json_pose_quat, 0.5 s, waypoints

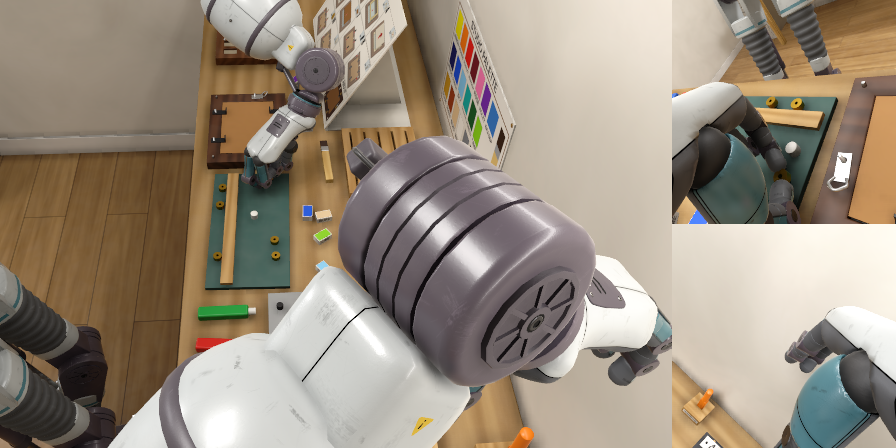R 518 -570 541, 0 0 -100, 100 0 0, 119, tips 21 -14 152, 30 130 154, 6 130 155. L 512 176 11, -1 -1 -100, 88 47 -2, 1, tips 24 -42 132, 27 -73 135, 9 -54 82. Base. Camera 285 -734 988, 25 60 -76, 94 -34 4
{"right": {"position": [0.518, -0.570, 0.541], "rotation": [0.000, -0.707, -0.707, 0.001], "gripper": 0.119, "thumb": [0.021, -0.014, 0.152], "index": [0.030, 0.130, 0.154], "middle": [0.006, 0.130, 0.155]}, "left": {"position": [0.512, 0.176, 0.011], "rotation": [0.002, -0.515, -0.857, 0.007], "gripper": 0.001, "thumb": [0.024, -0.042, 0.132], "index": [0.027, -0.073, 0.135], "middle": [0.009, -0.054, 0.082]}, "base": [0.000, 0.000, 0.000]}

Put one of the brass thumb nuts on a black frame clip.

{"left": {"position": [0.540, 0.205, 0.044], "rotation": [0.005, -0.411, -0.911, 0.010], "gripper": 0.000, "thumb": [0.025, -0.044, 0.132], "index": [0.028, -0.071, 0.134], "middle": [0.009, -0.054, 0.081]}}
